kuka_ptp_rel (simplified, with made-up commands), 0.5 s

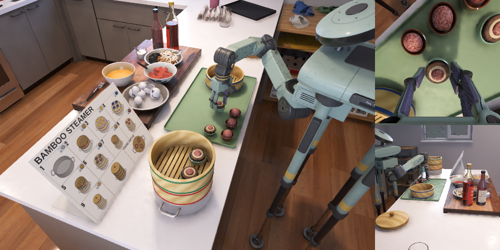R joints 39 108 -63 125 -59 100 -72, 519 162 62, 0 -1 -100, 25 97 -1, 57. Torso joints 599. Base. Camera 11 974 809, 48 -55 -68, -75 -66 0

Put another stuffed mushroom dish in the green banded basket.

PTP_REL {A1 -16.89, A2 7.28, A3 -0.58, A4 -11.67, A5 3.83, A6 1.42, A7 7.68}
GRIP(49.2)
